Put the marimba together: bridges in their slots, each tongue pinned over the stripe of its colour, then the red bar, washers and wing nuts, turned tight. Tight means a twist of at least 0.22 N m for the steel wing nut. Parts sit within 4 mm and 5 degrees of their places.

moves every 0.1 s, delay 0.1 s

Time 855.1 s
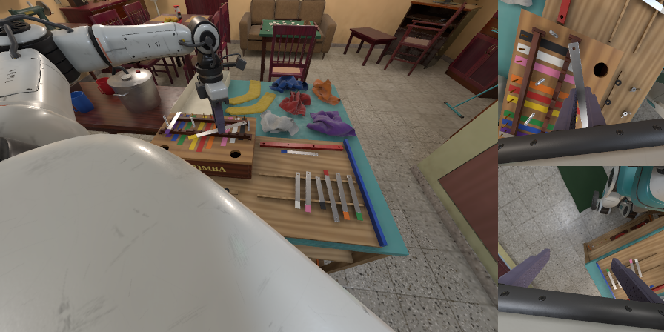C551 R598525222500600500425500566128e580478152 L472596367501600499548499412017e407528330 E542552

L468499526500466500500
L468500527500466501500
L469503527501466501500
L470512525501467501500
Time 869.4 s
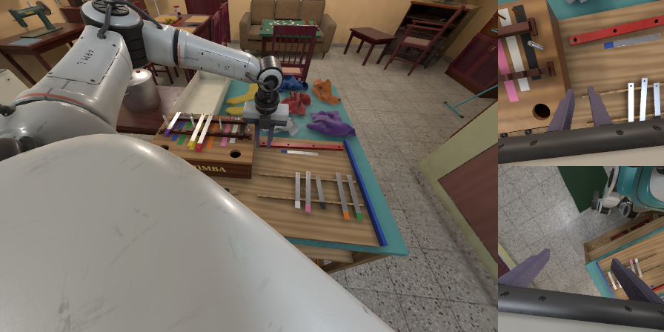C551 R598525222500600500425500566128e580478152 L515612360501599511599500488029e440523343 E542552

L548510478502500499500e547500500
L548510478503501499500
L548509479503501499500
L547509478502501499500
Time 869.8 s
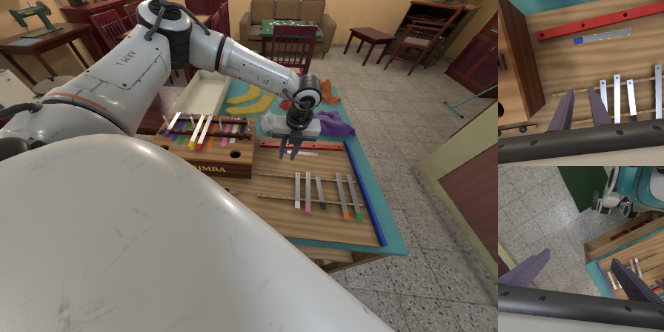C551 R598525222500600500425500566128e580478152 L536617350502599515599500487029e462524343 E542552

L547509478502501499500
L548509479503501499500
L548510479503501499500
L548510478503501499500
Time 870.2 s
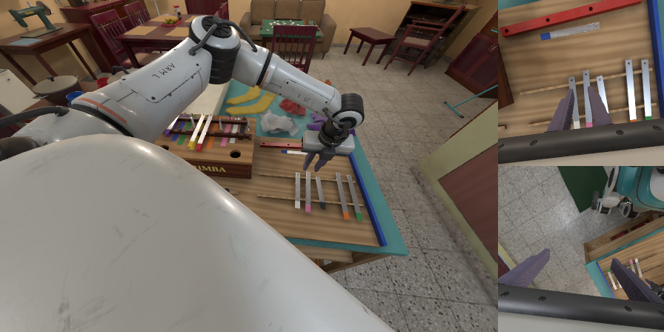C551 R598525222500600500425500566128e580478152 L557621341502598518599500486029e483528338 E542552

L548509478503501499500
L547510479503501499500
L545511480503501499500
L535511484
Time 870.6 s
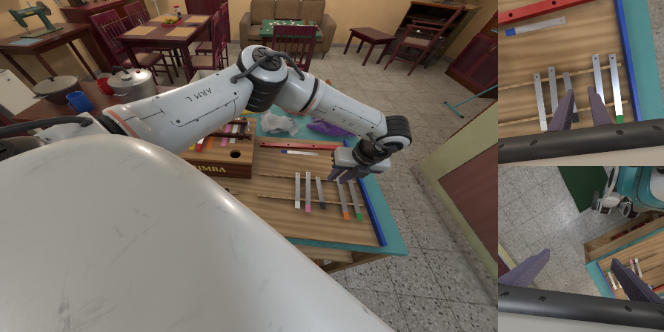C551 R598525222500600500425500566128e580478152 L578625331503598522599501485029e503535325 E542552

L523510490
L512506496
L504502500501500499500
L500500501
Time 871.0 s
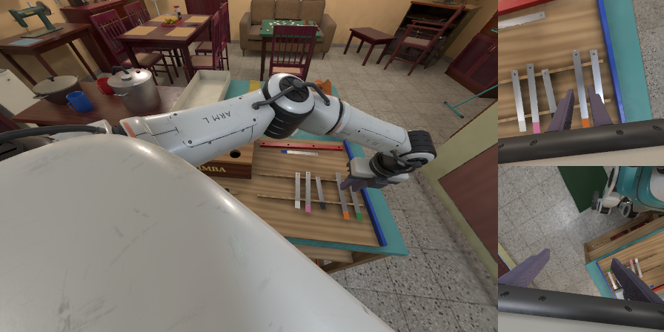C551 R598525222500600500425500566128e580478152 L587629327503597523599500485029e513541314 E542552

hold
L500502501
L499512502
L499523501501501499500
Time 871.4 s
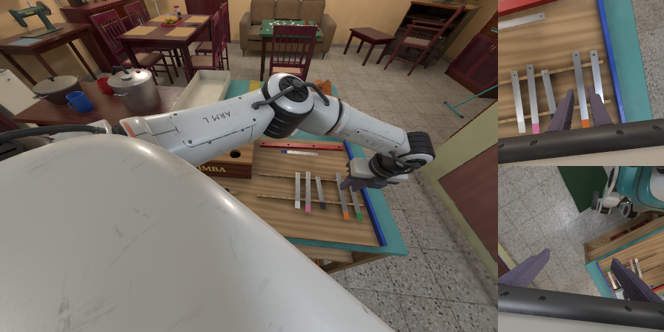C551 R598525222500600500425500566128e580478152 L587630328504597524599500485029e513541314 E542552

L499527501
L500524501
L500514500
L500504499500500500500
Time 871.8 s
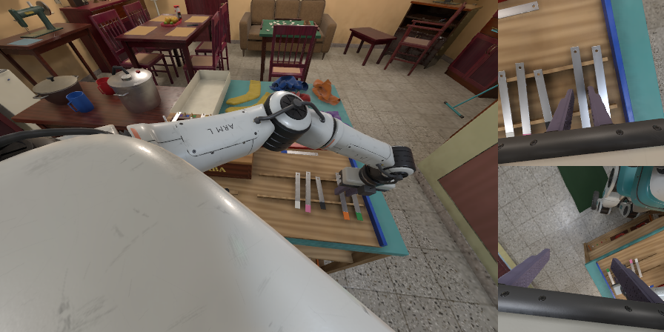C551 R598525222500600500425500566128e580478152 L587640328504597524599499484029e514547312 E542552

L500500500
L500500500500500500471
hold
hold
hold
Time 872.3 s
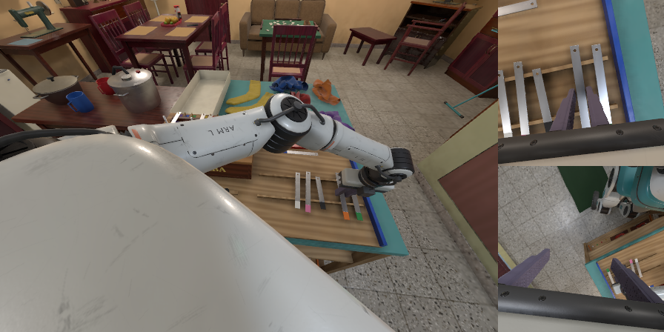C551 R598525222500600500425500566128e580478152 L587641328505597524599499484017e514548312 E542552

hold
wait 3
L498489501
L493478503
L479472511e482471528
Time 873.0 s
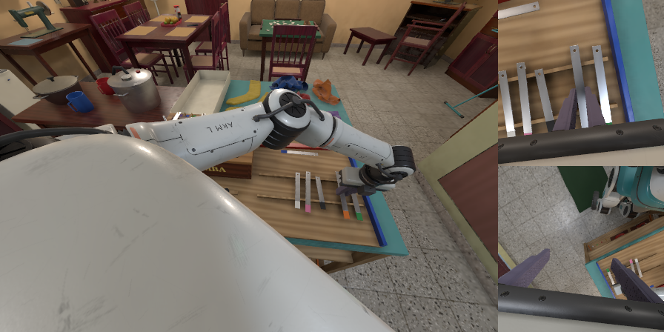C551 R598525222500600500425500566128e580478152 L586637328505597525599499484017e513547313 E542552

L464471517
L457471521499499501500
L456471521499498501500
L457471520
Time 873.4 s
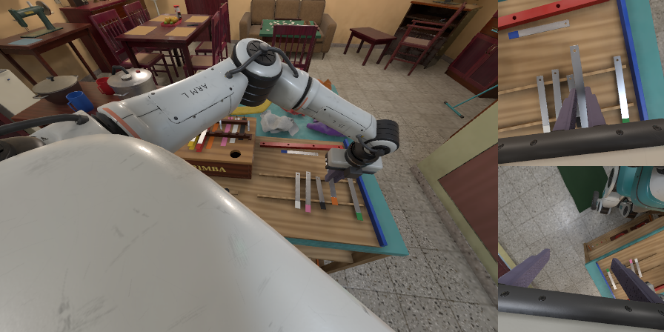C551 R598525222500600500425500566128e580478151 L571625336505597524599499484017e501533327 E542552

L457471521
L456471521500499501500
L456471521
L456472521500499501500e455479511
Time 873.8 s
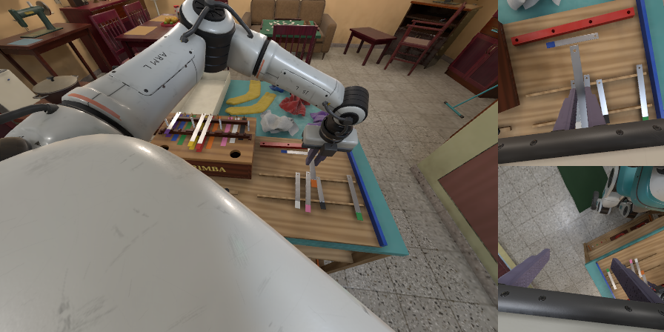C551 R598525222500600500425500566128e580478152 L552612344505597525599499486017e481522338 E542552

L456474522
L454477523500499501500
L452481523
L452487524500499501500
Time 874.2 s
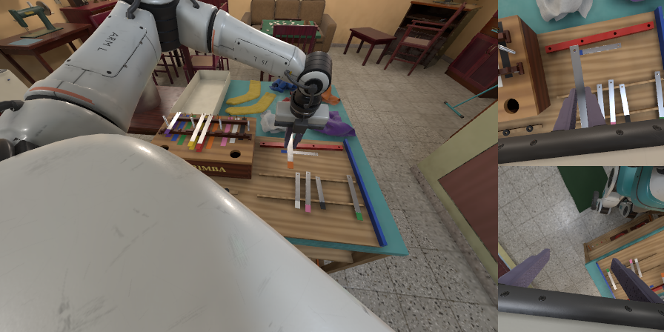C551 R598525222500600500425500566128e580478152 L532601354504597525599499487017e460515342 E542552

L451492524
L450496525500499500500
L450499525500499500500e452507492
L450501524500499501500
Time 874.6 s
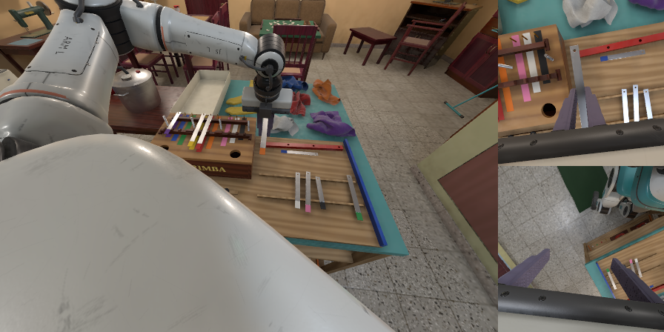C551 R598525222500600500425500566128e580478152 L510598365504597524599499488017e436517341 E542552

L451500524500499501500
L450500524
L450500525500499501500
L450500525
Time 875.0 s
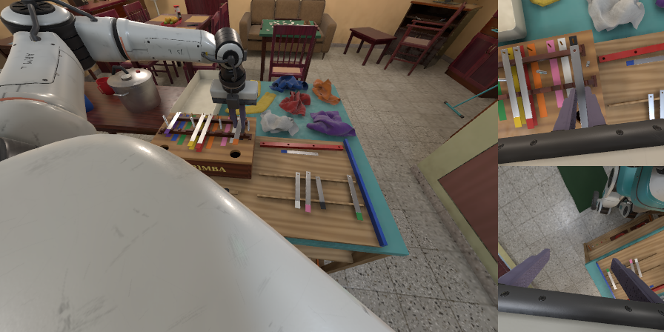C551 R598524222500600500425500566128e580478152 L487598375504597524599499489017e417523335 E542552

L451502524500498500500
L453507523
L458513521
L475520513
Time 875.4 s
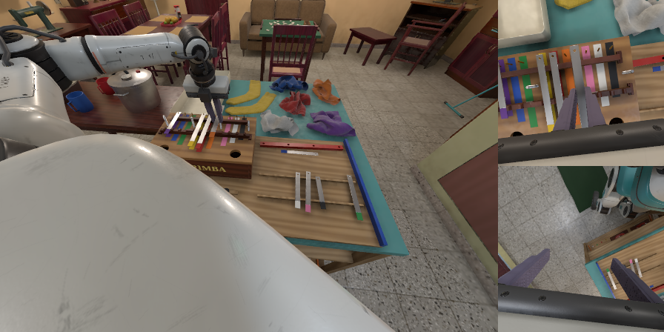C551 R598524222500600500425500566128e580478152 L466600386504597524600499491017e403530328 E542552

L492523504
L500515500
hold
hold
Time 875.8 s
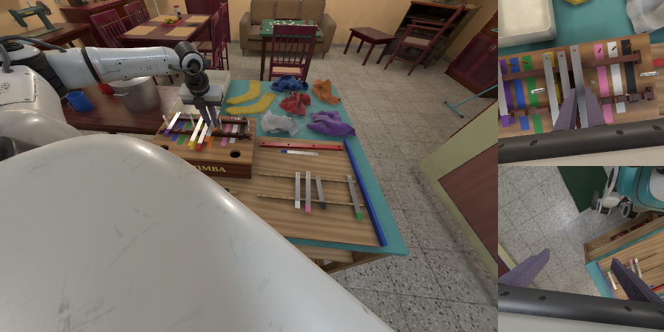C551 R598524222500600500425500566128e580478152 L462607388503597524600499491017e401533326 E542552

hold
L500501499500499500500
L500503499
L500505499
L500507500
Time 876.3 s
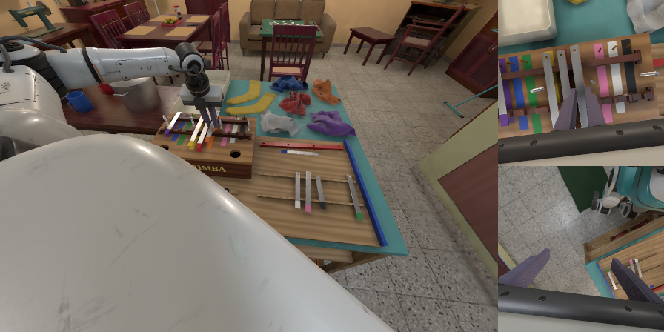C551 R598524222500600500425500566128e580478152 L462608387503597524600499492017e401533326 E542552

L500508500
L500508500
L500505500
hold
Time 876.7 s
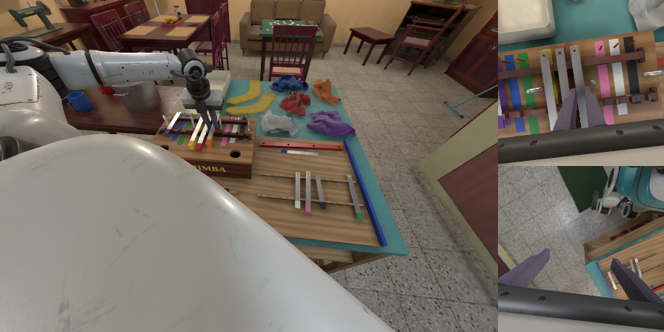C551 R598524222500600500425500566128e580478152 L462611387503597524600499491017e401533326 E542552

hold
L500500500500500500510
L500500500500500500505
hold
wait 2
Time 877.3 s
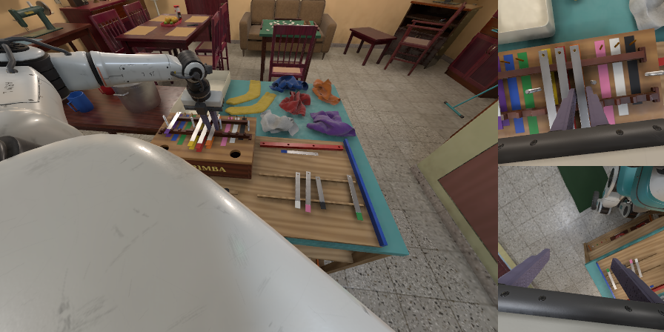C551 R598524222500600500425500566128e580478152 L462612387503597524600499491022e401533326 E542552

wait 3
L502489499
L506480496500500500507
L521483486498501501500
L537491477497501501500
